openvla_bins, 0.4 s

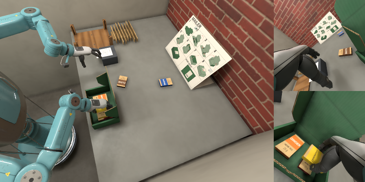R -194 105 798, -5 50 86, 95 -25 20, 51, tips 15 11 124, 22 77 125, 4 78 125. L -268 -180 859, 17 37 91, -84 54 -7, 96, tips 15 8 124, 21 -103 125, 4 -102 125. Base. Camera 1617, 5 -50 -87

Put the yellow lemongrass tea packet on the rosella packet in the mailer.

129 144 154 128 128 128 134 128 119 129 128 135 129 128 132 129 128 128 128 128 128 128 255 128 128 128 128 128 128 128 128 128 128 128 128
